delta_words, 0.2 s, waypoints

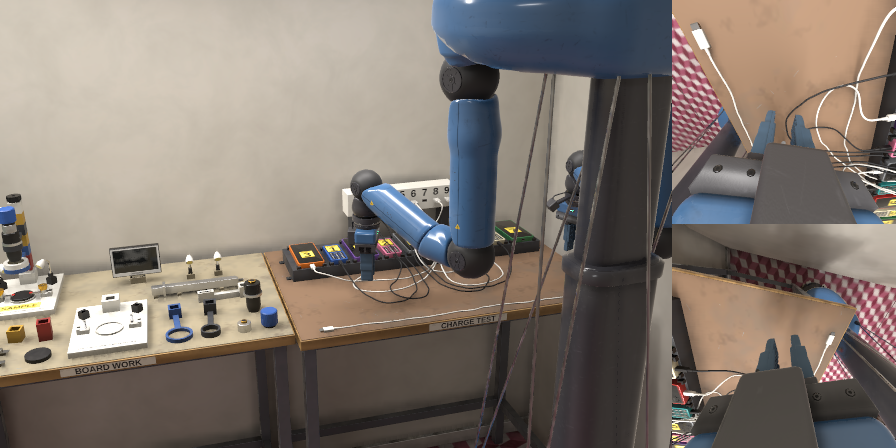R 607 702 1722, 0 100 1, 59 1 -81, 21. L 60 700 1584, 1 100 1, 16 -1 99, 26. Base. Camera 1608, -1 34 94, 100 3 0

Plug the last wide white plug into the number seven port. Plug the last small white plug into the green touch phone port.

R right 4 down 1 near 28 cw 8 L left 30 down 2 near 40 ccw 8 B500500500
